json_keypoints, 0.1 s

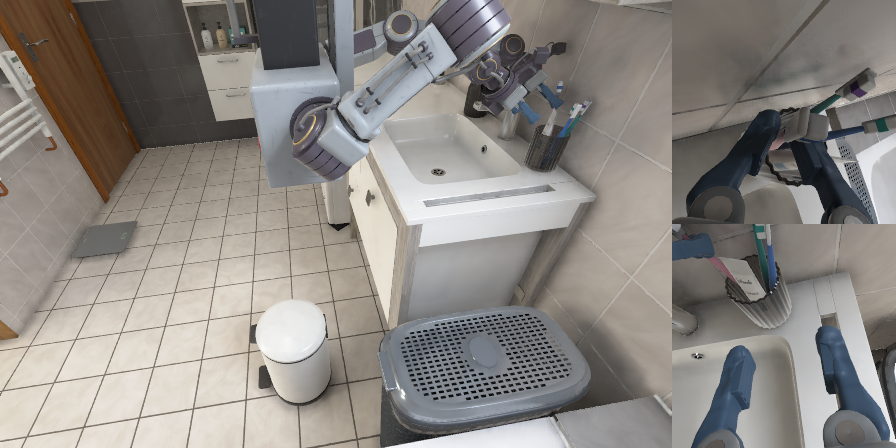R 501 -69 1079, 77 5 -64, 7 -100 0, 45. L 651 25 1052, 59 -55 -59, -48 -83 30, 6. Base. Camera -1 -737 1387, 7 76 -65, 99 -14 -4
{"right": {"points": [409.1, -75.4, 1155.4, 499.2, -36.6, 1079.0, 503.4, -101.5, 1078.7]}, "left": {"points": [580.2, 91.2, 1122.6, 644.9, 14.0, 1056.0, 657.5, 35.7, 1048.2]}, "base": [0.0, 0.0, 0.000]}

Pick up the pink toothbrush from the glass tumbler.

{"right": {"points": [409.1, -75.1, 1155.2, 499.2, -36.3, 1078.8, 503.5, -101.1, 1078.5]}, "left": {"points": [574.2, 116.4, 1159.6, 643.9, 37.5, 1101.2, 654.1, 53.9, 1094.7]}, "base": [-0.1, -0.2, 0.000]}
